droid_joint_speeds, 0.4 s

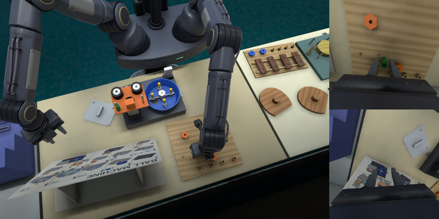R joints 28 29 -5 78 -16 63 -56, 455 -502 183, 0 0 -100, -49 87 0, 41. L joints -19 79 -8 43 -13 65 22, 636 13 40, 0 0 -100, 1 100 0, 30. Torso joints 510. Base. Camera 781 -185 913, -40 11 -91, 27 96 0

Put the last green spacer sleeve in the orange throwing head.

[0.00, 0.00, 0.00, 0.00, 0.00, 0.00, 0.00, 0.63, 0.00, -0.01, 0.00, 0.02, 0.00, -0.01, 0.00, 1.00, 0.000, 0.000, 0.000, 0.000]
